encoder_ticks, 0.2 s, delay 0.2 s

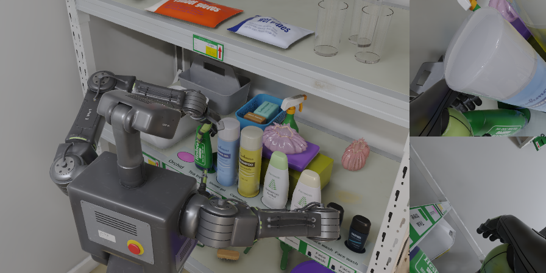R joints 66 47 -112 132 -73 -33 16, 369 22 73, 84 49 25, -44 87 -24, 90, tips 15 -6 125, 21 99 126, 4 99 126, -12 100 122, -27 99 105. L joints 112 18 -99 101 71 -83 64, 501 23 149, 4 27 -96, -96 27 3, 48, tips 15 -15 124, 21 -78 125, 4 -78 125, -13 -78 122, -27 -79 109. Torso joints 450. Base. Camera -665 -522 1065, 74 35 -58, 42 -91 -1
2798,2587,777,3546,1215,1670,2236,90,15,-6,125,21,99,126,4,99,126,-12,100,122,-27,99,105,3317,2253,922,3202,2858,1107,2782,48,15,-15,124,21,-78,125,4,-78,125,-13,-78,122,-27,-79,109,450,0,0,2048

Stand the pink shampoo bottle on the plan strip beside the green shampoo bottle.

2823,2607,786,3560,1243,1710,2276,92,15,-7,125,21,101,126,4,101,126,-12,101,122,-27,101,104,3331,2246,937,3190,2878,1093,2770,47,15,-16,125,21,-78,125,4,-78,126,-13,-79,122,-27,-80,109,450,0,0,2048
